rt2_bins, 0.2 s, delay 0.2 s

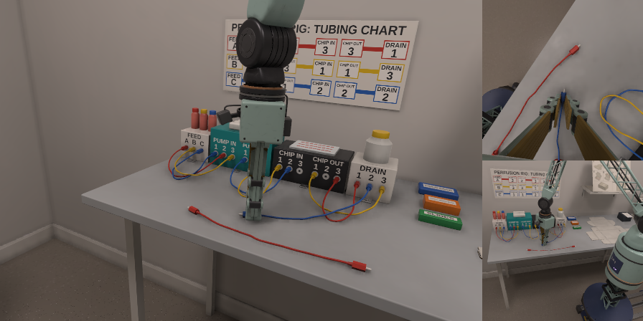R 602 -316 24, 0 0 -100, 46 -89 0, 11. Base. Camera 358 259 343, 42 -85 -32, -89 -46 6

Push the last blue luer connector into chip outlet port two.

0 117 106 137 129 128 75 255 128 128 128
